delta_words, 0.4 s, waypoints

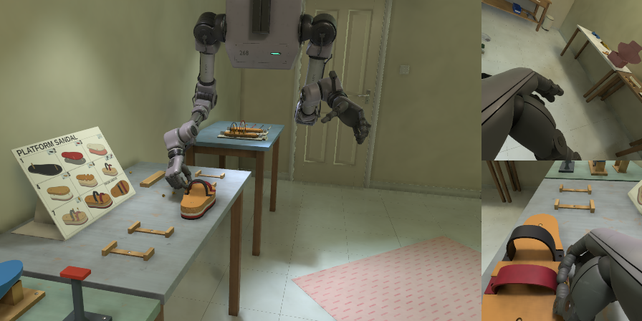R -185 479 1343, 53 84 -12, -40 13 -91, 0, tips 14 35 108, 21 47 106, 5 44 70, -11 41 62, -27 38 56. L 309 175 1079, -47 45 -76, -88 -20 42, 96, tips 15 12 123, 26 -105 124, 5 -106 125, -16 -106 122, -40 -102 103. Base. Camera 526, 1 26 97, 100 -3 0

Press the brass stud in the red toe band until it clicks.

R left 1 up 19 away 4 tipaway 0 open 1t502498500i501513503m500500504r500499504l500499503 L up 1 away 1 B500500500
